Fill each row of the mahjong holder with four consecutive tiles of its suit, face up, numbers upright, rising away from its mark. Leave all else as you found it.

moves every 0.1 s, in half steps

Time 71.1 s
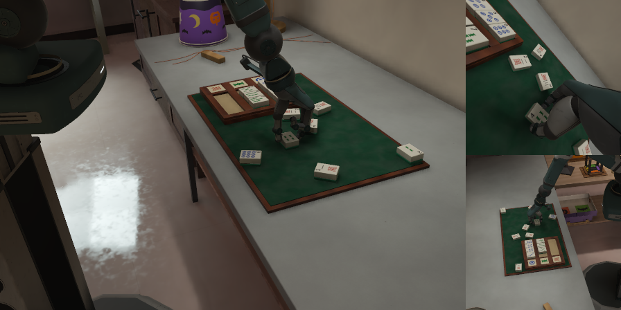C532 R522629477478596484591526532019t515523625i515570626m506544574e465494464

R496492498503506503500t501509498i501491498m500500497
R496478504505514506500t500510498i501490498
R493466510512534513500t500511498i501488498m500500497
R488464517516554520500m500500497
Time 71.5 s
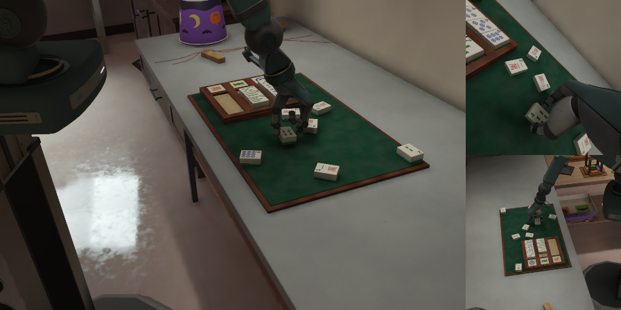C532 R520625478472596492593529521017t515524624i515569626m506544571e463491463

R485478522519572526500i501489497m500500497
R482492525519582529500t501511498m500500497
R479500528514586530500
R478502529510588529500m500500497
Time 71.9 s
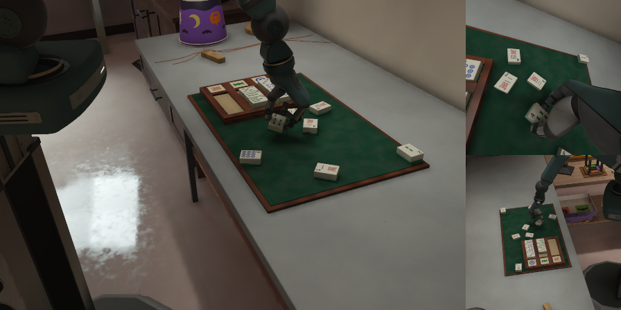C532 R516622483459589521587545479017t515524624i515569625m506544567e462490465

R475502529505588528500
R475500529500586527500m500500497
R473500530496584525500
R473502530492582524500
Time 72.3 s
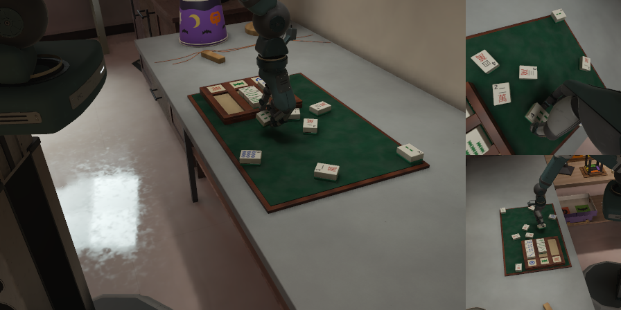C532 R511622492467580551541561432017t515525624i515569625m506544564e462491469

R475512529488572522500m500501499
R481522526487560518500
R488524517490540510500
R494522508496520504500
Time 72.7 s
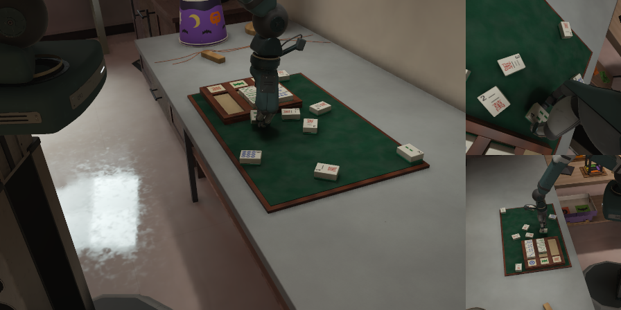C532 R507626497481581555500556417018t515525624i515569625m506545563e463495474

R497516500
R500508500
R500502500500500500500
hold
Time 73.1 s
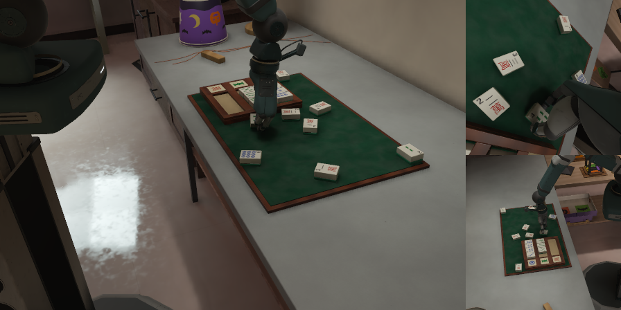C532 R507628498482581555497556417018t515524624i515569625m506545563e464497475

hold
hold
Rt501505499i501494499
R500498500t501500500i500499500
Rt500498500i500502500
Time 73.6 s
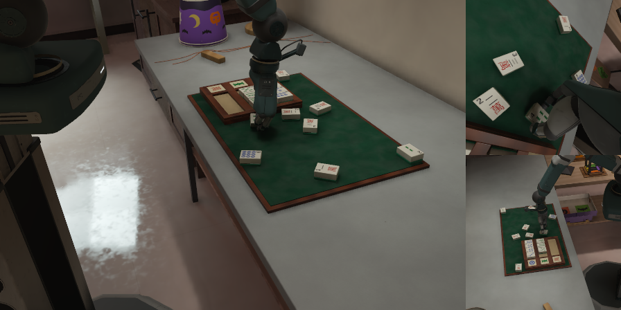C532 R507628498482581555497556417019t515523625i515570625m506545563e464496475

R500496500t500496500i500504500
R500486500501496499500t499496500i500504500
R500472500505488493500t500499500i500500499m500500501
R500458500511470482500t500492500i500507500m500499505
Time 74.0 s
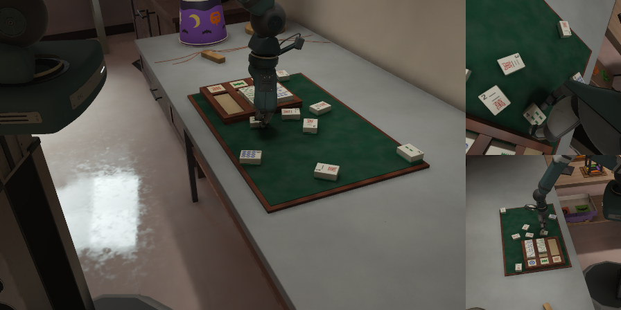C532 R507624498481581556505558418024t515520625i515573625m506545564e463494474

R500452500514452471500m500500506
R499464501514436462500m500500506
R498478504510428455500m500500506
R500490506505424449500m500499505
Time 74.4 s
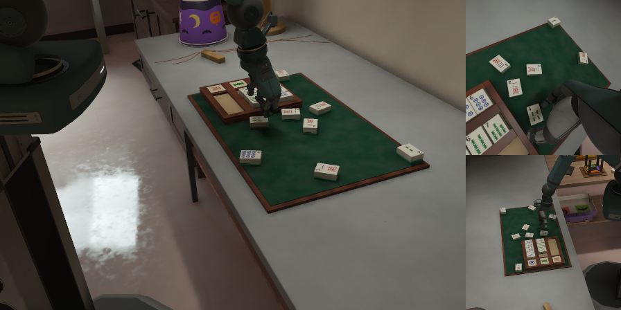C532 R506617498478582553557555439034t515513625i515580625m506544572e455484470

R498496507498424448500
R498498507492426445500
R497502508487428444500
R494516508482438448500
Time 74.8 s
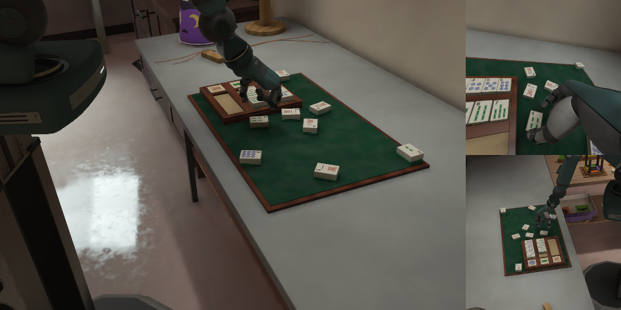C532 R506617499488592537596520480034t515513625i515580625m506543574e452482470

R494528508483450455500
R498530507488468470500
R498526504494484484500
R499516501499494493500
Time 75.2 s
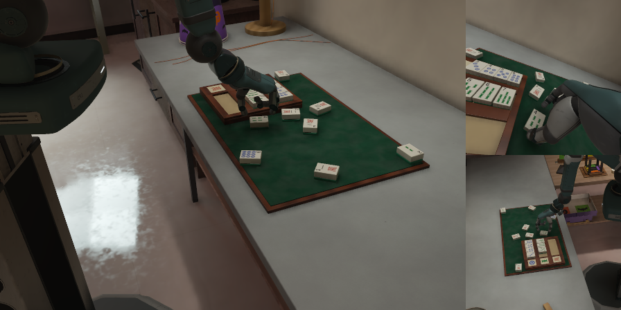C532 R506623499499596528600501500034t515513625i515580625m506543574e457488473

hold
R500502500
R500500500500500500500
hold
hold
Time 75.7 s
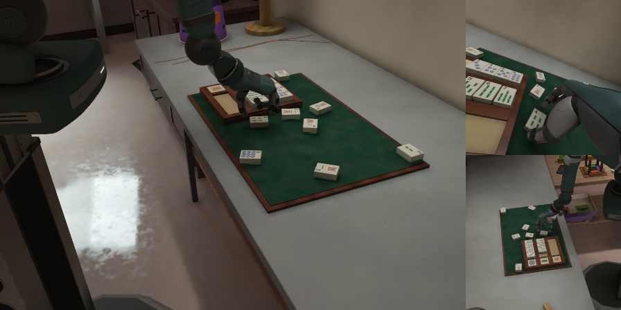C532 R506624500500596528600500500034t515513625i515580625m506543574e458489474

R500510500
R501520499
R501524499
R501522499t500505500i500495500
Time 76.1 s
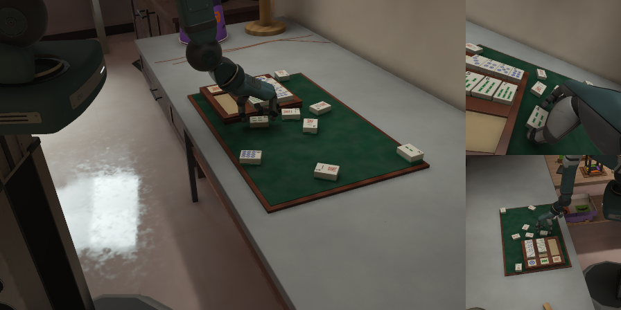C532 R506628499500596528600500500034t515513625i515580625m506543574e460492474

R500514500
Rt500505500i500495500
R500502500t500504500i500494500
Rt500501500i500498500
Rt500503499i501496499
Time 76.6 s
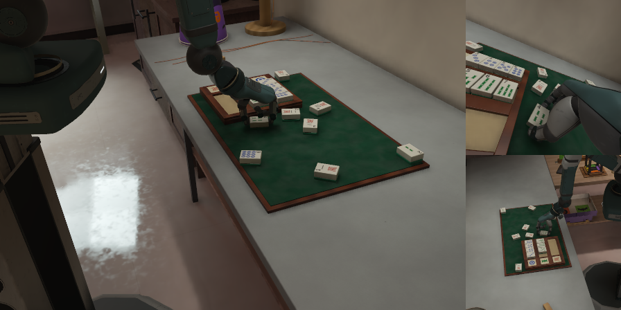C532 R506629500500596528600500500027t515517625i515575626m506543574e462493475

R500498500t500508499i501493499m500500498
R500486500t500511498i501490498m500500497
R498470504t501510498m500500497
R495452527500494503500t501511498i501489498m500500497
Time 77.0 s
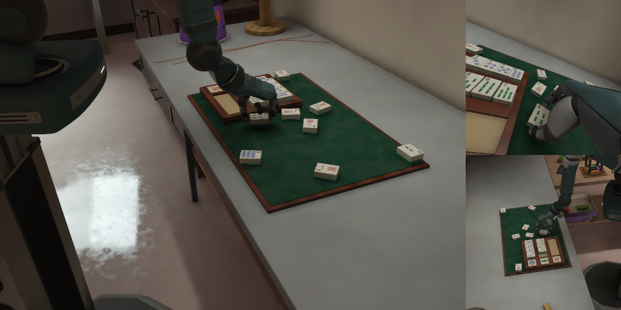C532 R506627500500596529600500500025t515518624i515574625m506543571e460491474

R492444553498488504500m500500497
R488452587495480507500m500500497
R483466617495474510500m500500497
R479482634494470511500
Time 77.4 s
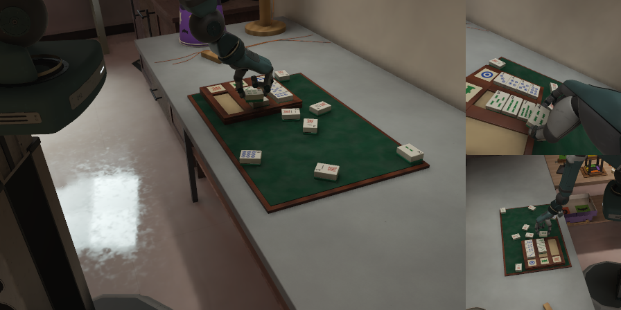C532 R504617513493596526599504512025t515518624i515573625m506543568e450484479

R478494635494472511500m500500497
R480502625494476508500
R482508607495480507500
R486512573497486506500m500501498
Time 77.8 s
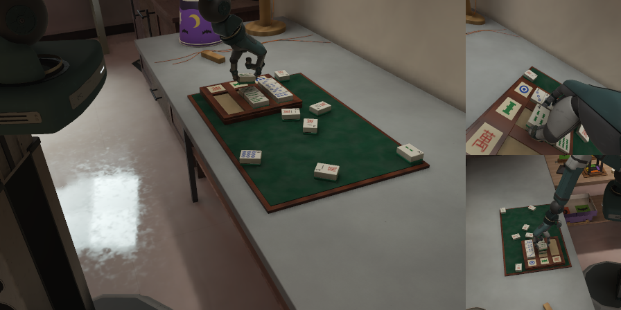C532 R499616542481596518594513532025t515518624i515573625m506543565e447488490

R491510538
R495506515500498500500
R498504504
hold
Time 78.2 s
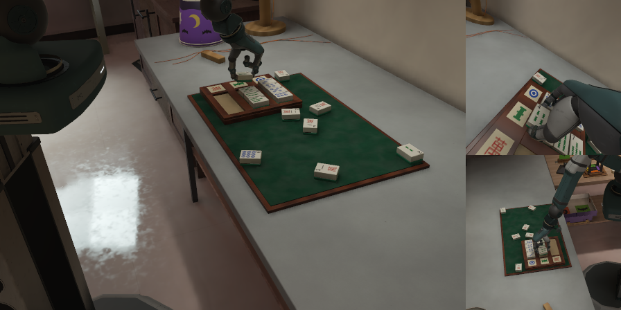C532 R498618547479596517593514534026t515518624i515573625m506544563e448490493

hold
hold
R499512499501500499500
R500524497501502499500
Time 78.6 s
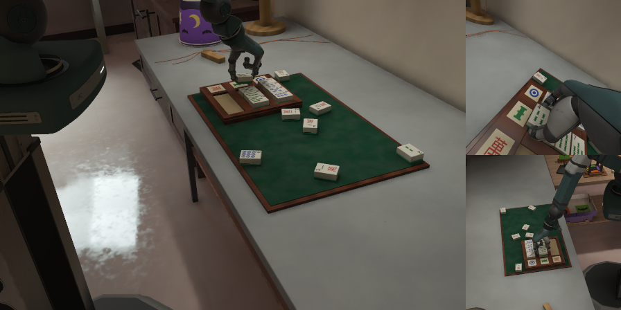C532 R498620547480596517593513534026t515518624i515573625m506544563e448491494

R502522493
R505512487
R505504485499500499500
R505502487
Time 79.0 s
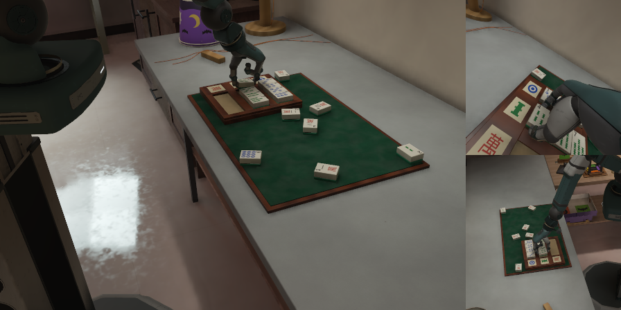C532 R499622544480597517593513534026t515518624i515573625m506544563e450492494

R502506493
R500510497
R503508500499500501500
R504506502501500499500
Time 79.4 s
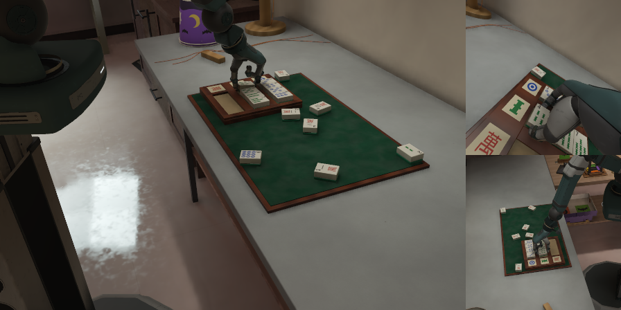C532 R500624544480597517593513534026t515518624i515573625m506544563e451493494

R499506499510500488500
R492508494518500478500
R495508494515500484500
R497508497
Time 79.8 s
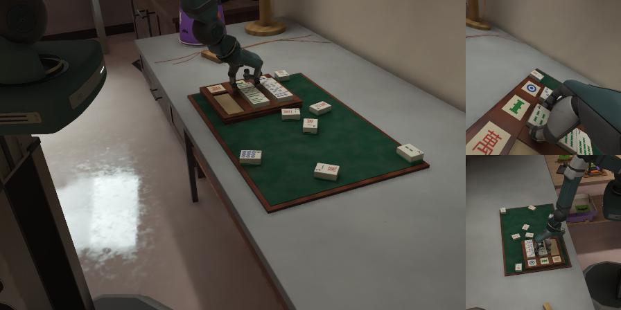C532 R499625544491596526594500534026t515518624i515573625m506544563e451495495

R499504499501500499500
hold
hold
R500502500t501508499i501492499
Rt500503500i500497500
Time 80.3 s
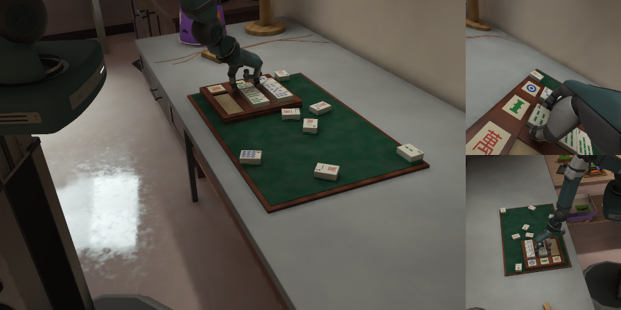C532 R499625544491596526594499534026t515518624i515573625m506544563e451495495

Rt500499500i500501500
R500500500t500497500i500503500
R501490499t500495500i500504500
R504476496499500499500t500499500i500499500
